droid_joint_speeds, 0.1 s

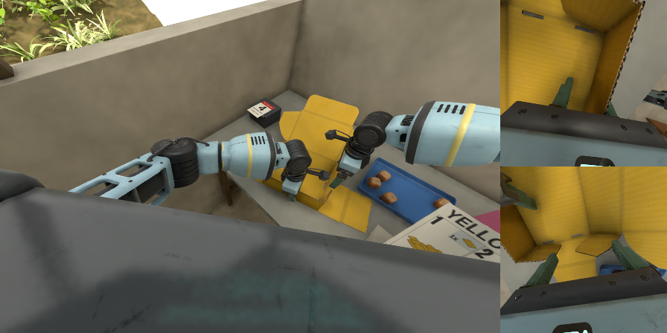R joints 114 40 -122 97 91 -62 -14, 490 -242 89, 2 -1 -100, 94 -35 2, 101. L joints 79 -1 -89 73 71 -73 -37, 422 -110 16, -6 -21 -98, -94 35 -1, 40. Torso joints 479. Base. Camera 131 12 588, 56 9 -83, 16 -99 0

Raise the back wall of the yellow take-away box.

[0.26, -0.01, -0.26, 0.44, -0.05, 0.15, 0.39, 0.09, 0.03, 0.01, 0.01, 0.03, 0.00, -0.02, 0.02, 0.64, -0.009, 0.000, 0.000, 0.00]
